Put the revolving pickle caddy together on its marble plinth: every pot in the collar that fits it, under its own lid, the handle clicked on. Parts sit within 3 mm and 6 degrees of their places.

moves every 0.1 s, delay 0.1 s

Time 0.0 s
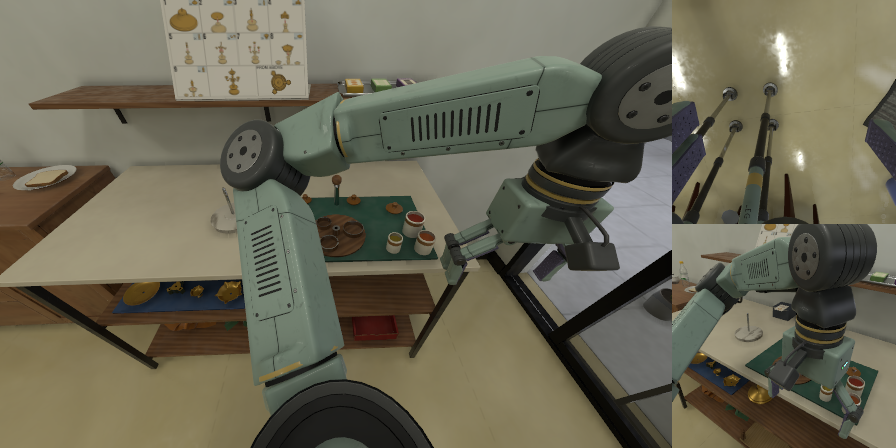C542 R557572303500600500600500494120e475541326

hold
B504502500
B513506500
B525512501
B538519501
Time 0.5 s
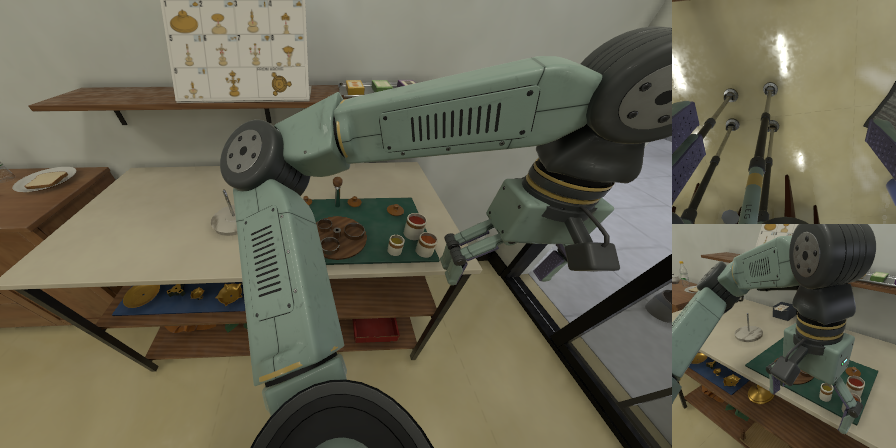C542 R557572303500600500600500494120e475541326

B547524501
B552526502
B554526502
B554526501
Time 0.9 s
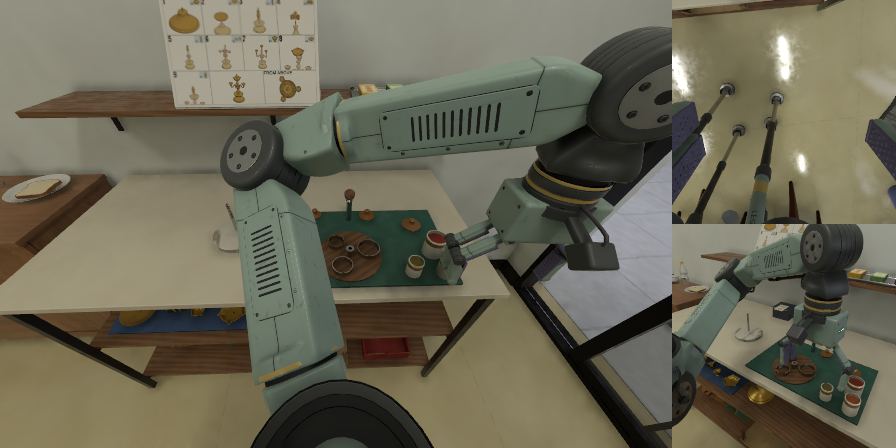C542 R557572303500600500600500494120e476541324

B549524501
B542521501
B530516501
B519510501
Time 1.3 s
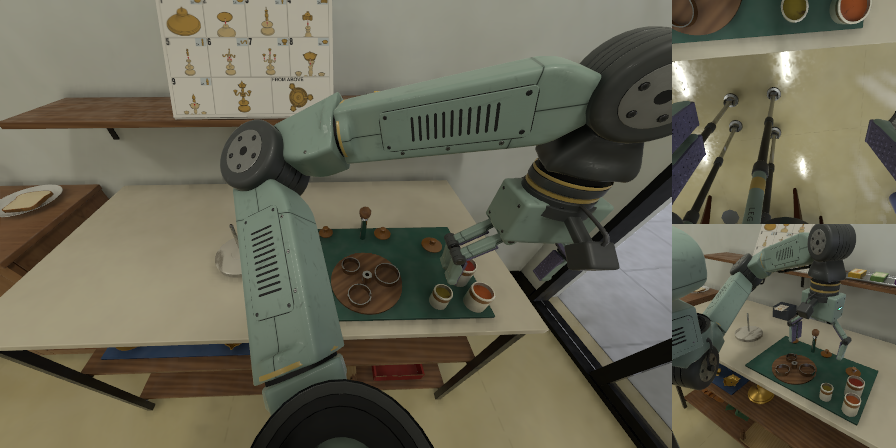C543 R557572302500600500600500494120e476541324

hold
hold
hold
hold
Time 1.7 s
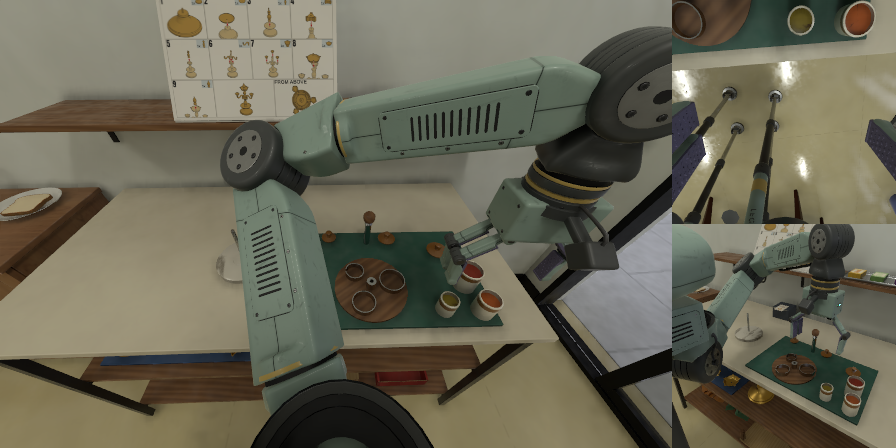C542 R557572303500600500600500494120e475541327

hold
hold
hold
R492509508500498500460
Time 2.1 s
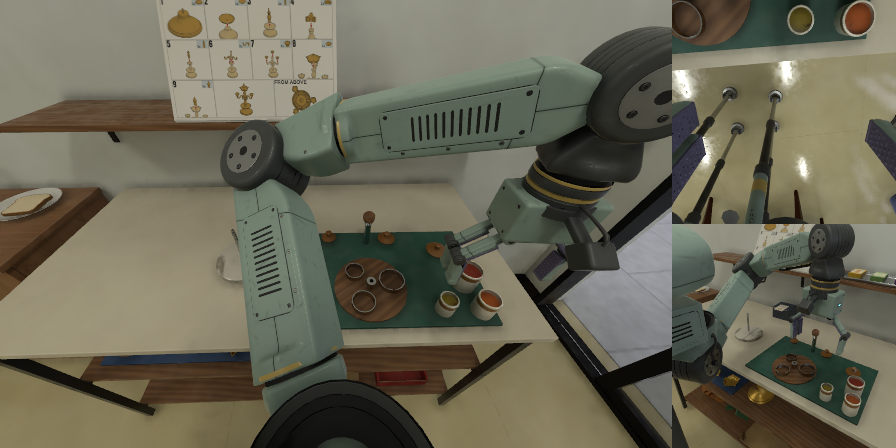C542 R557572303500600500600500494120e475541327

R483518517500495500460
R475526524500493500460e467520496
R471530528500492500460e458512486
R469532529500491500460e457511482
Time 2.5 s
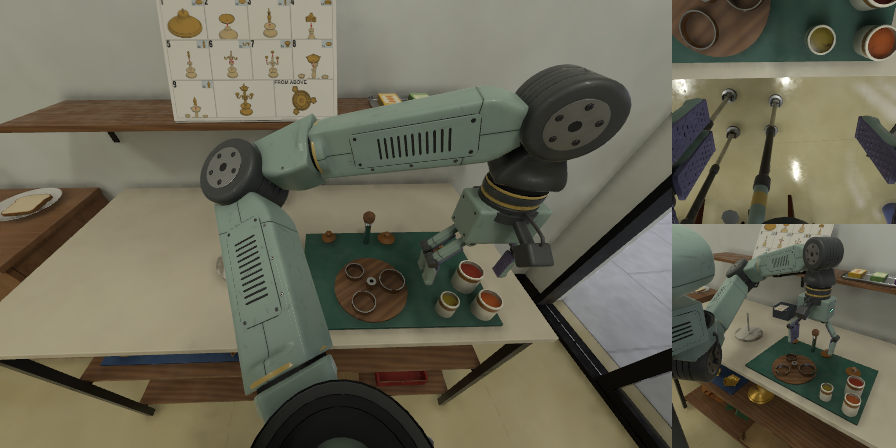C542 R549581310500600500600500502104e467547326

R469532529500491500460e460509480
R469532529500491500460e463507478
R469532530501491500460e468511480
R469532530501491500465
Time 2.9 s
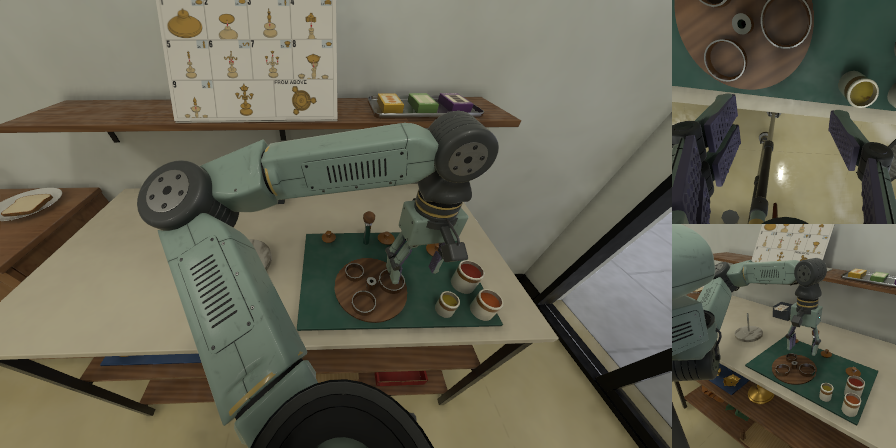C542 R535595323500600499599500516068e449551317

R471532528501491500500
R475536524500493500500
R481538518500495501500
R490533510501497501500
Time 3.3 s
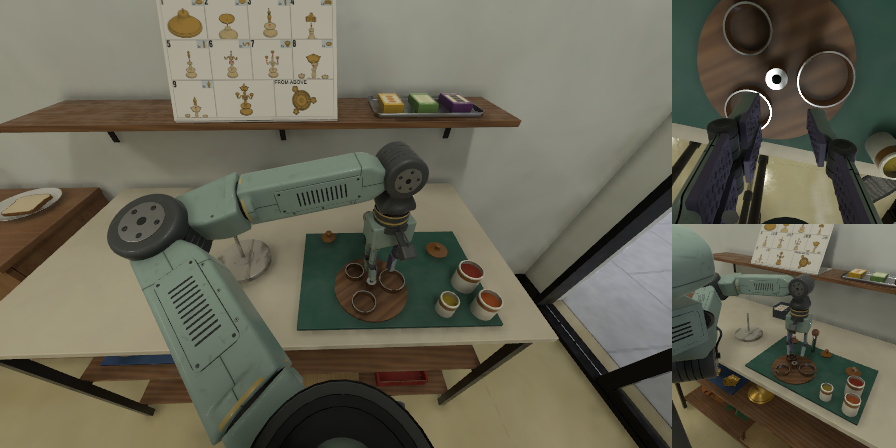C542 R524610335501600499596500527037e438560311

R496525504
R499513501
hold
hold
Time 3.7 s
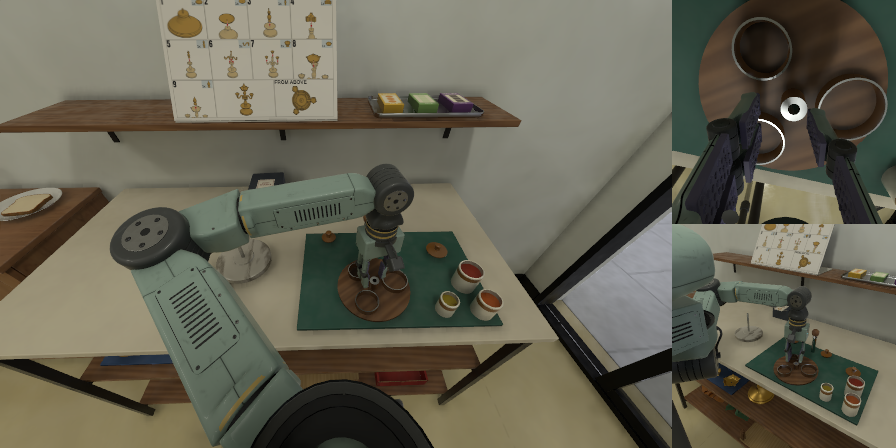C542 R522619337500600500596500528037e435566310

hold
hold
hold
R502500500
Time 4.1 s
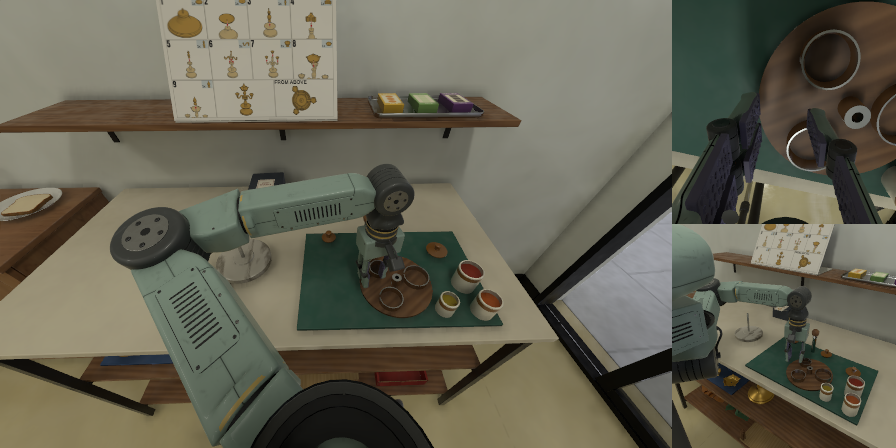C542 R522619337500600500596500528037e435566310

R511500502500499500500
R521501504500497500500
R529501506500496500500
R531501506500496500500
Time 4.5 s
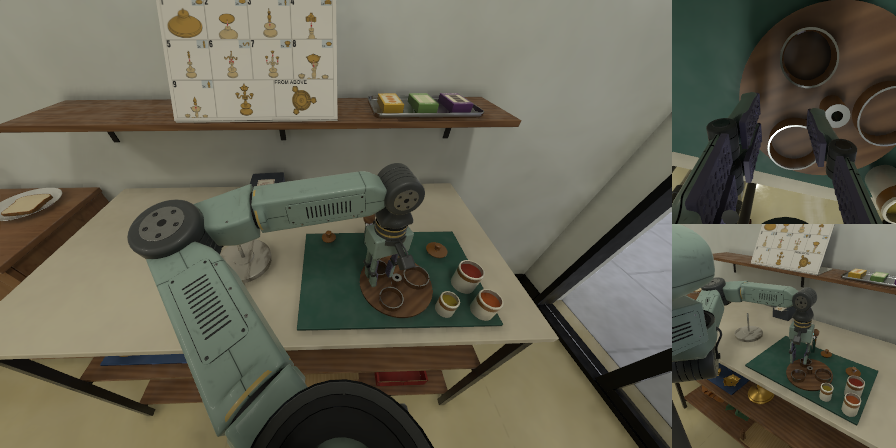C542 R528620338500600500595500531037e439565314

R527501505500497500500
R520500504
R510500502500499499500
hold
